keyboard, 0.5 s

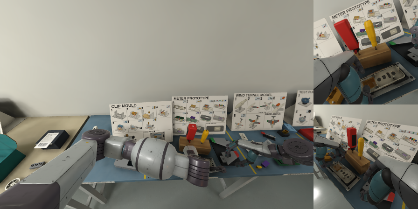R 426 595 276, -38 91 -17, -41 0 91, 34, tips 21 31 153, 30 86 154, 6 86 154. L 203 638 279, 18 98 1, 6 0 -100, 25, tips 24 -26 134, 25 -90 135, 9 -54 92. Base. Camera 687, 0 61 79, 100 0 0

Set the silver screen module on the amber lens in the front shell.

R> x1 L> a105 r10 w23 e19
